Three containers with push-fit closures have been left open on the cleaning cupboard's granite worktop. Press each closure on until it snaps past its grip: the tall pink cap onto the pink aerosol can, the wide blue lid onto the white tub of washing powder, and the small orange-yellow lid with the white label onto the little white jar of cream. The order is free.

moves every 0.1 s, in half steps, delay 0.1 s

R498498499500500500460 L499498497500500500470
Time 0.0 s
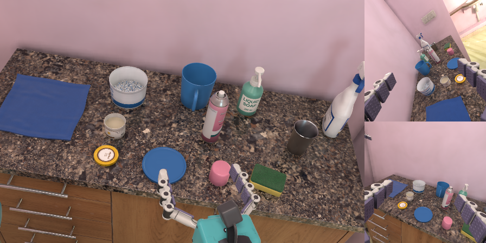C547 R523631342477513596597509522116e466556268 L403628423598518507499539408116e358546354

R506506511494504504500 L513506501491498505500
R517522531483510508500 L535522504479496513500
R528536551473516512500 L559538506470492520500
R536546563466520514500 L572548505465488526500
R540548569463522515500 L577552503464486528500
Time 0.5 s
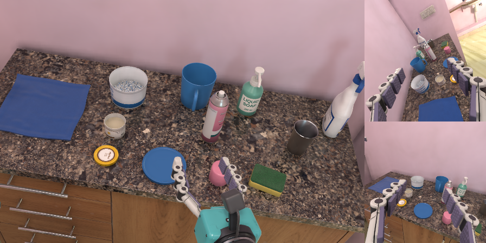C547 R526636348482523596598516515076e465556271 L410633424596527507499526403086e361545353

R542546568464526513500 L577554498463482530500
R542546568463530510500 L579554495465480531500
R544542569465532506500 L581556494467478531500
R545538572466534503500 L583554490471474533500
R547530573468536499500 L586552487475470533500
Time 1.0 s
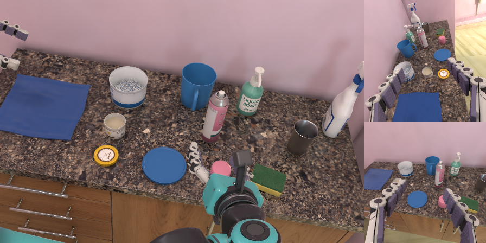C547 R534645361495543590597524494076e463556276 L425643424588546509507504400086e365545350

R548522575470538494500 L592544483480466531500
R549510578473540491500 L601538478485462529500
R547494583479540484500 L610522471492458523500
R544478589484540478500 L619502462501458513500
R537462590491538475500 L618480455507462503500
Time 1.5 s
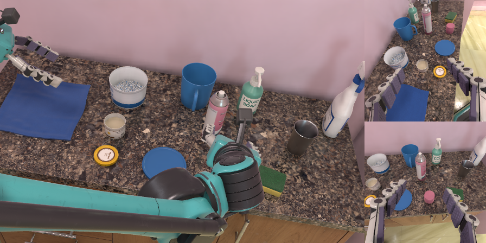C547 R544649377518558579593516466076e459555283 L444652421573564521531495405086e369543342

R528450586498532473500 L606464450511470494500
R517446577502526475500 L589458451512480488500
R507448564505518478500 L571458457512488483500
R502460546505512485500 L549466467508494486500
L528478480
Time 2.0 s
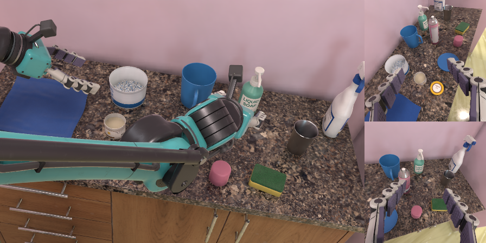C547 R549640393542555572586501449076e453554289 L464646412571559538548500412086e367543334

R500486511
hold
L500496496501500498500
L499496497
hold
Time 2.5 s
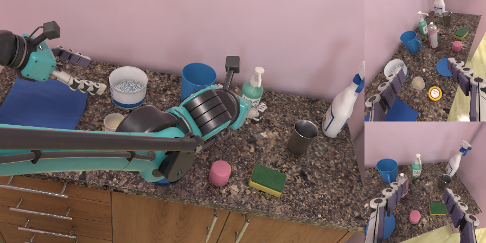C547 R549639395544553572585500448076e453554290 L466645411572558539548500412086e367543333

hold
hold
hold
R498494495 L497496497
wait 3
L498496499
hold
hold
R498498499
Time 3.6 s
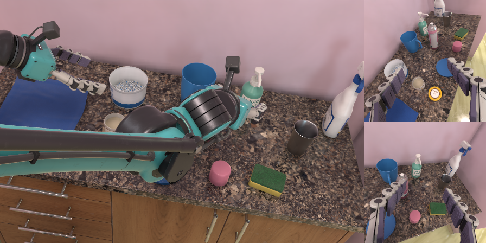C547 R549639395544553572585500448076e452554290 L466644411572557539548500412086e366543333

R498502499 L498502499e503506503
R498510499e503516503 L498510499e503514503
R498522499e503528503 L498522499e503526503
R499534497e501540503 L499534497e503538503
R499546497e503550503 L499546497e503548503
R499556497e505558504 L499556497e509554508
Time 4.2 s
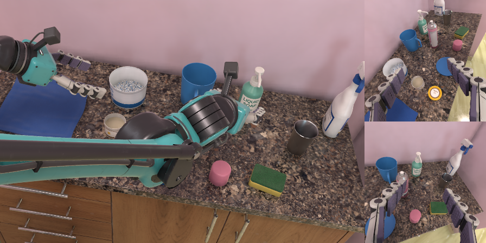C547 R549643395544553572585500448076e452557290 L466649411572557539548500412086e367546333

R499562497e506562507 L499562497e512556512
R498564499e507562505 L498564499e512558512
R498560499e505560504 L498560499e508558508
R496556498e503560503 L496556498e507556505
R497550497e502558501 L497550497e500556500
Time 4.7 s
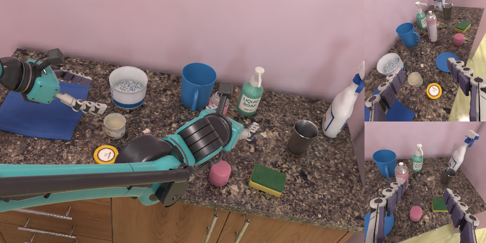C547 R549657395544553572585500448076e453571290 L466662411572557539548500412086e368559335

R497550497e502558501 L497552497e502558501
R499552497e503560503 L499554497e503558503
R498552499e503560503 L498554499e503558503
R500556500e503560503 L500554500e505558504
R498554499e503560503 L498552499e503556503
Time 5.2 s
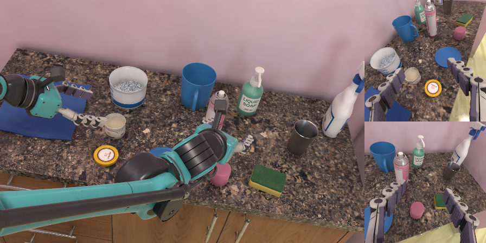C547 R549667395544553572585500448076e453580290 L466672411572557539548500412086e368568335

R499554497e503560503 L499554497e505556504
R499552497e503558503 L499554497e503556503
R499550497e502558501 L498552499e503556503
R498552499e503558503 L498552499e503556503
R498550499e501558503 L498550499e500556500
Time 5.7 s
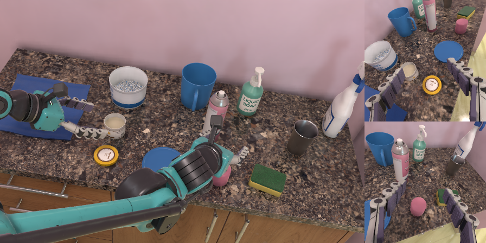C547 R549679395544553572585500448076e453593290 L466685411572557539548500412086e368581335

R498552499e501558503 L499552497e502556501
R499552497e503558503 L499552497e502556501
R499552497e502558501 L499552497e502556501
R499552497e503558503 L498552499e503556503
R498552499e501558503 L498552499e501556503
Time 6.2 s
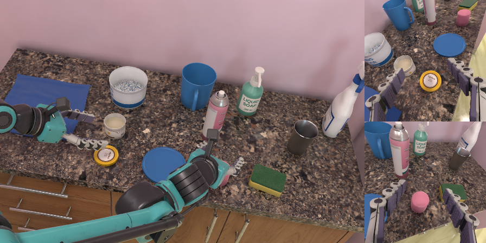C547 R549689395544553572585500448076e453602290 L466695411572557539548500412086e368590335

R498552499e503558503 L498552499e503556503
R498552499e503558503 L498552499e503556503
R499552497e501558503 L498552499e502556501
R499546497e500556500 L498546499e497556497
R499538497e497552497 L499538497e491554492
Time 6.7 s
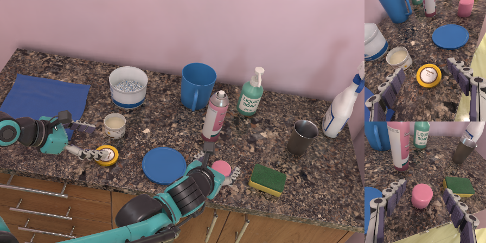C547 R549700395544553572585500448076e453613290 L466705411572557539548500412086e368601335

R498526499e498540499 L499526497e492542492
hold
hold
L498500499
hold
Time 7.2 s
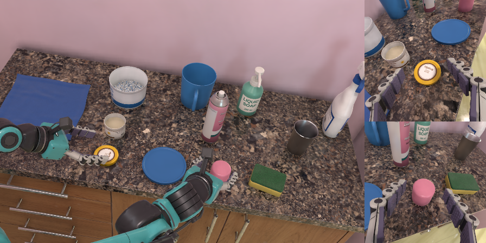C547 R549704395544553572585500448076e452620290 L466710411572557539548500412086e366608333

hold
hold
R506512507
R512526518
R516534524
R516536524
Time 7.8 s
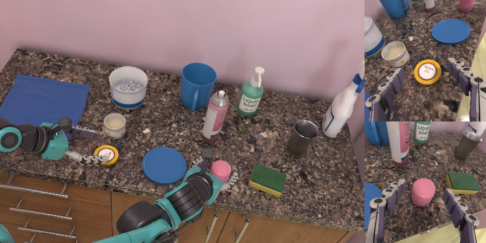C547 R550707396544553572585500448076e455622292 L466710411572557539548500412086e366608333

R511532520
R508530517
R506526511
R505524509
hold
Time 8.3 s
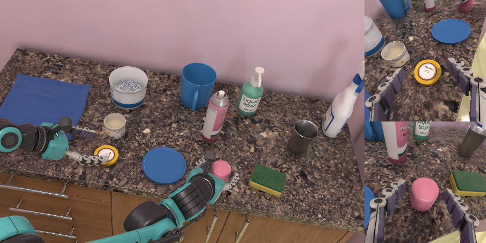C547 R552713400544553572585500448076e459626296 L466710411572557539548500412086e366608333

hold
hold
hold
R499498497500500500460
R499498497500500500460
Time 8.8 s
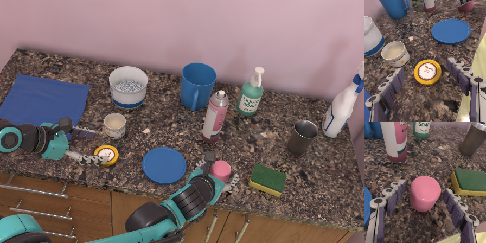C547 R553715401544553572585500448076e460627297 L466710411572557539548500412086e366608333

R499498497500500500460
R498496499500500500460
R498492499500500500490
R498474499500500500490
R497452501500500500490
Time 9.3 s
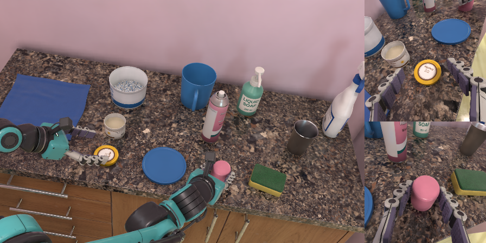C547 R553714401544553572585500448050e459626297 L466710411572557539548500412086e366608333

R498422506500500500490
R497398512
R497382518501498498500
R495374526
R496370535503496499500
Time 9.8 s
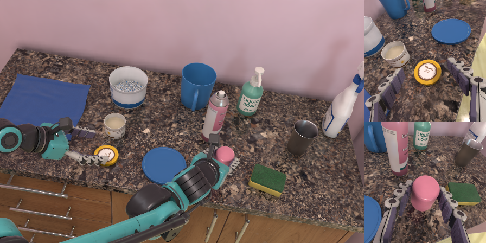C547 R552699403544554572586500448050e455622293 L466710411572557539548500412086e366608333

R494370543503494499500
R493372551503494499500
R492376560503494499500
R490380568503492499500
R492386575503492499500
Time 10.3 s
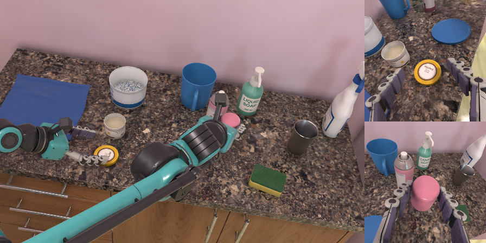C547 R551674412541554573587500451050e450620291 L466710411572557539548500412086e366608333

R490396583503492499500
R490406589503492497500
R489426591503490497500
R488450588
R491478577503492499500
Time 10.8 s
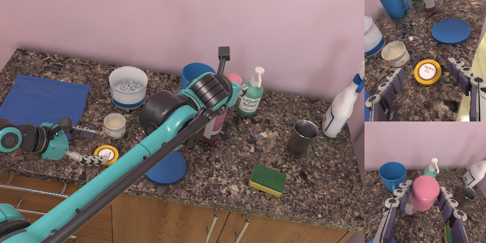C547 R550656429537554576590500456050e454625300 L466710411572557539548500412086e366608333

R491500561503494499500
R494506539
hold
hold
hold
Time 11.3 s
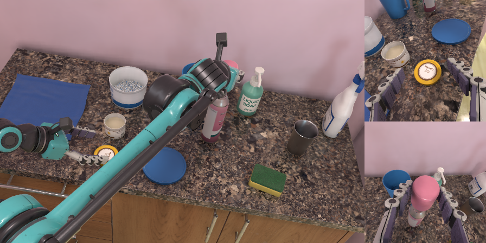C547 R549656439535553577591500459050e458632308 L466710411572557539548500412086e366608333

hold
R499518497
R499540497
R499554497
R499556497
R499550497
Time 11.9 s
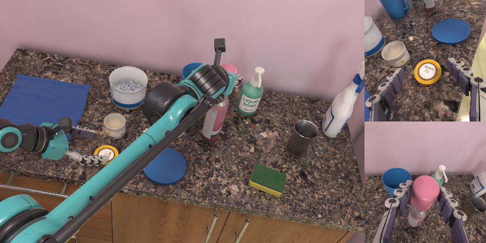C547 R549661439535552578591500459050e458632307 L466710411572557539548500412086e366608333

R499544497
R499536497
R499532497
R499526497
R499522497
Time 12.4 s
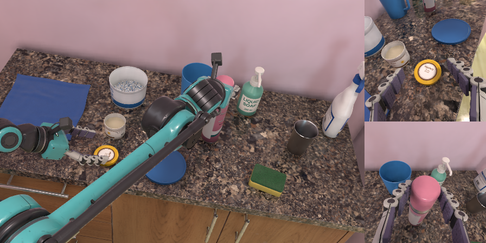C547 R549670439535553578591500459053e458632307 L466710411572557539548500412086e366608333

R499520497
R499518497
R499514497
R499512497
hold
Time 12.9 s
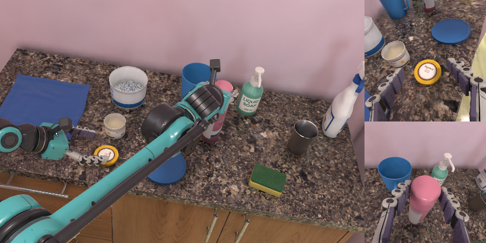C547 R549674439535552578591500459055e458632307 L466710411572557539548500412086e366608333

R500510500
R500506500
R500498500
R500494500
R498488499
hold
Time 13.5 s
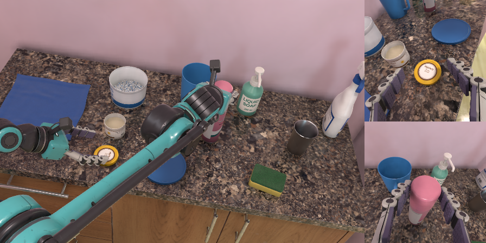C547 R549674439535553578591500459055e458632307 L466710411572557539548500412086e366608333

hold
hold
R499492497
hold
hold
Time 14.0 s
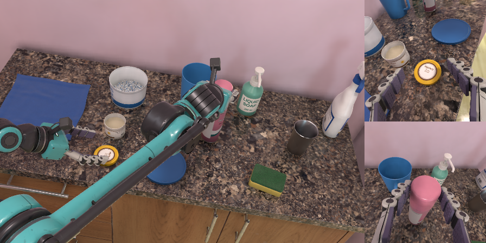C547 R549674439535553577591500459055e458632307 L466710411572557539548500412086e366608333

hold
R499500497
R497504497
hold
hold
R499498497
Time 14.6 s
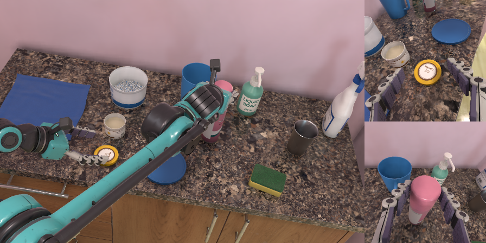C547 R549674439535553578591500459055e458632307 L466710411572557539548500412086e366608333

hold
hold
R499498497500500500521
hold
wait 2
R494492489499500502500
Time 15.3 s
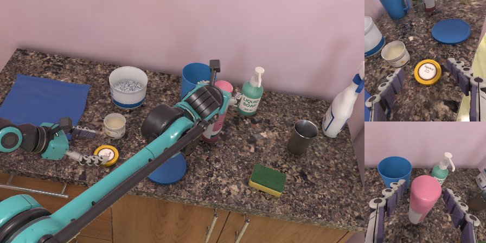C547 R549675439535553577591500459076e458632307 L466710411572557539548500412086e366608333

R487484468
R475490441498502504500
R463510414500504504500
R456536396499504506500
R455558387499506508500
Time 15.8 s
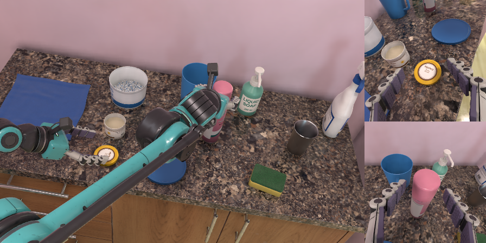C547 R546674432535554577591501458076e454627302 L466710411572557539548500412086e366608333

R455574387499506508500
R454584389498506510500
R455590391498506510500
R456594394498506510500
R460594402499506508500
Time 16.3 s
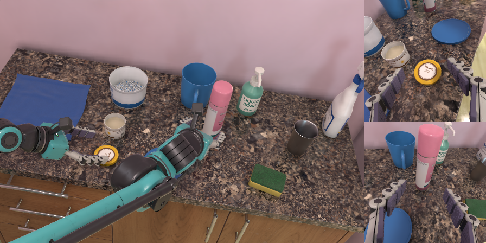C547 R537688411535555576589506455076e446618290 L466710411572557539548500412086e366608333

R464588412499506508500
R470578424
R474566439498504506500
R481548457
R490528474
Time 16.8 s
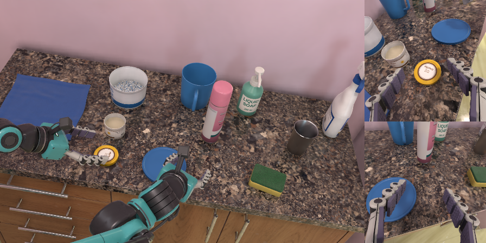C547 R530705394535556575587510452076e445616286 L466710411572557539548500412086e366608333

hold
hold
hold
R498496499
hold
hold
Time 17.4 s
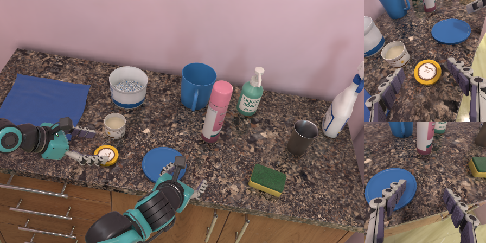C547 R529709391535558574587510451076e445616286 L466710411572557539548500412086e366608333

hold
R498496499
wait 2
L509514504
L519530511
L524542515
L524544515
L516538509
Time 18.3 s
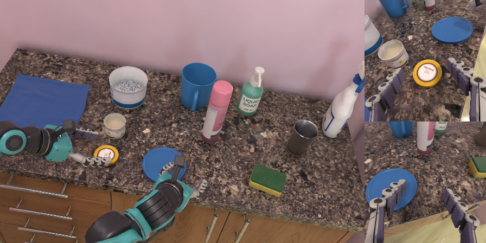C547 R529709391535558574587510451076e445616286 L468714413572557539548500412086e372609338

L511532505
hold
L503510499
hold
hold
